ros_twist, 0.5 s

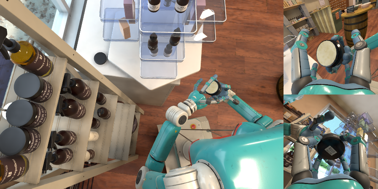R 321 18 966, 7 61 79, 99 -11 0, 60, tips 0 -36 122, 37 0 122, 0 37 122, -36 0 122. L 319 26 974, 43 -89 -17, -77 -46 45, 126, tips 0 71 124, 72 0 123, 0 -68 124, -73 0 123. Camera 173 369 1784, 21 -4 -98, -18 -98 0

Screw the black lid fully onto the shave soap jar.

right_twist: {linear: {x: 0.001, y: 0.000, z: 0.000}, angular: {x: 0.00, y: 0.00, z: 0.00}}
right_gripper: {position: 0.045}
right_thumb: {thumb_x: 0.000, thumb_y: 0.000, thumb_z: 0.000}
right_index: {index_x: 0.000, index_y: 0.000, index_z: 0.000}
right_middle: {middle_x: 0.000, middle_y: 0.000, middle_z: 0.000}
right_ring: {ring_x: 0.000, ring_y: 0.000, ring_z: 0.000}
left_twist: {linear: {x: -0.004, y: 0.027, z: 0.020}, angular: {x: 0.00, y: 0.00, z: 0.00}}
left_gripper: {position: 0.121}
left_thumb: {thumb_x: 0.000, thumb_y: -0.011, thumb_z: 0.001}
left_index: {index_x: -0.010, index_y: 0.000, index_z: 0.000}
left_middle: {middle_x: 0.000, middle_y: 0.012, middle_z: 0.001}
left_ring: {ring_x: 0.010, ring_y: 0.000, ring_z: 0.000}
